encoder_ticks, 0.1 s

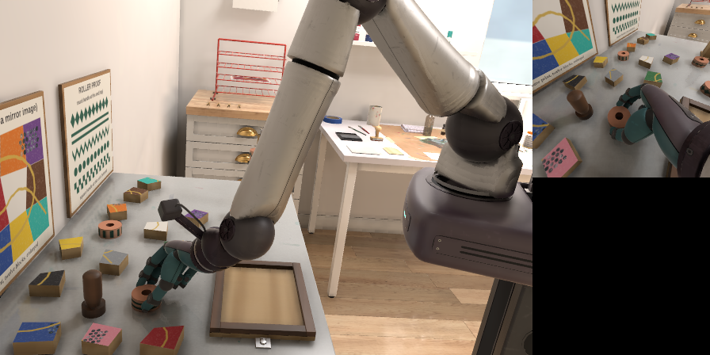R joints -42 58 0 103 77 -42 24, 537 260 21, 47 33 -82, 57 -82 0, 42, tips 15 18 124, 24 74 125, 6 76 125, -10 40 65, -22 39 59. Torso joints 713. Base. Camera 191 792 453, 27 -91 -33, -94 -32 9
1571,2706,2051,3221,2930,1570,2327,42,15,18,124,24,74,125,6,76,125,-10,40,65,-22,39,59,713,0,0,2048

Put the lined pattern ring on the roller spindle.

1575,2691,2049,3235,2926,1573,2326,25,16,35,121,23,68,123,6,69,123,-10,40,63,-21,39,57,713,0,0,2048
